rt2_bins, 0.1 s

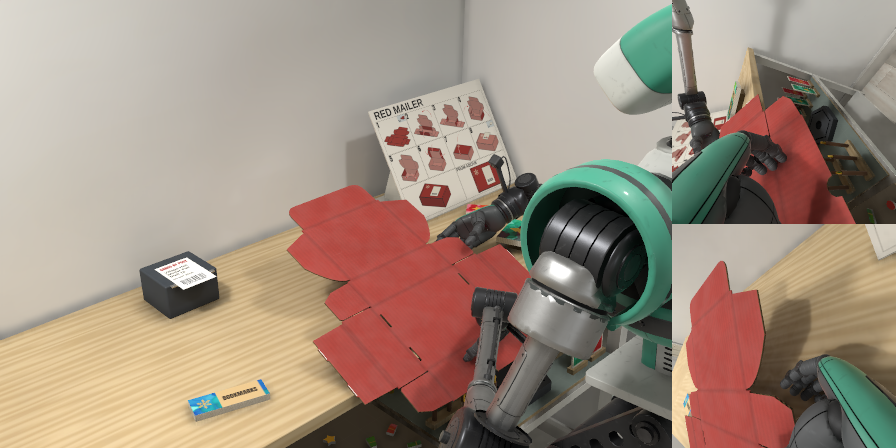R 577 -165 894, -31 93 -19, 86 18 -49, 70, tips 15 5 124, 21 89 126, 4 89 125, -12 90 122, -27 89 109. L 368 -17 814, 51 1 -86, -10 99 -5, 76, tips 15 -1 124, 21 -93 125, 4 -91 125, -12 -93 122, -27 -94 108. Base. Camera -409 977 1644, 70 -58 -42, -65 -76 -3

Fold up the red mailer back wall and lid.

0 127 140 127 128 129 130 68 128 128 128 128 128 128 128 128 128 128 128 128 128 128 128 128 128 128 128 128 128 51 128 128 128 128 128 128 128 128 128 128 128 128 128 128 128 128 128 128
